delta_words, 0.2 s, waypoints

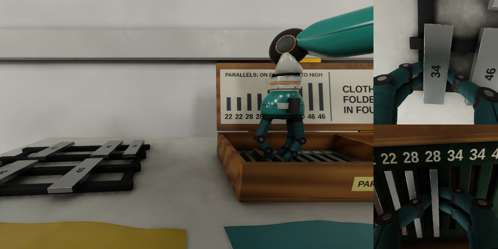R 213 146 344, 0 100 -3, 100 0 1, 10, tips 0 -15 145, 12 12 146, -12 12 146. L -448 159 269, 0 100 1, 100 0 8, 30, tips 0 23 147, 12 -23 148, -12 -24 148. Base. Head 0 12. Camera 184, 0 21 98, 100 0 0

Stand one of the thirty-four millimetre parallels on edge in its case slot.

R right 0 tipaway 0 open 3t500499500i500502500m500502500 L down 1 tipaway 0 close 17t500468483i500525489m500524490 B500500500 E501500
